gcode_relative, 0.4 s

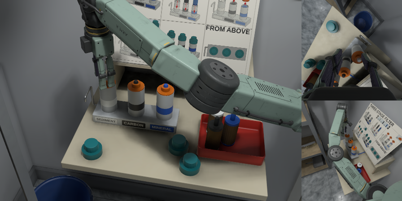R 828 91 185, 0 0 -100, 77 -64 0, 55. Base. Camera 398 799 791, 28 -71 -65, -93 -38 1

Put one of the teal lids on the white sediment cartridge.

G91 G1 X-9.2 Y53.6 Z-39.0 A0.1 B0.0 C41.9 S55.1
